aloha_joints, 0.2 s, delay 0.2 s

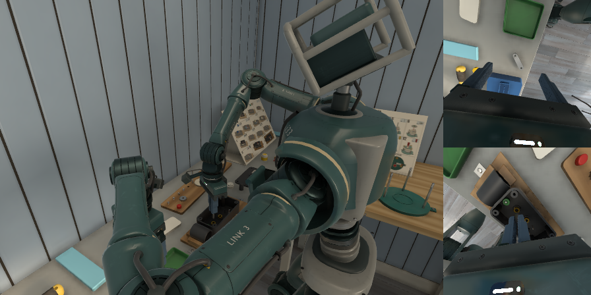R joints 109 -4 -122 100 -73 55 33, 344 61 937, -1 0 -100, 87 -49 0, 6. L joints 123 87 -121 126 -87 91 -51, 327 366 1028, 0 0 -100, -100 -1 0, 99. Torso joints 446. Base. Camera -48 632 1494, 48 -76 -43, -84 -54 1
[2.152, 1.527, -2.109, 2.206, -1.520, 1.592, -0.893, 0.90, 1.906, -0.076, -2.128, 1.753, -1.280, 0.966, 0.584, 0.05, 0.446, 0.000, 0.000, 0.000]

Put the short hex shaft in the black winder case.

[2.152, 1.527, -2.109, 2.206, -1.520, 1.592, -0.893, 0.90, 1.883, -0.089, -2.146, 1.744, -1.302, 0.946, 0.596, 0.00, 0.446, 0.000, 0.000, 0.000]
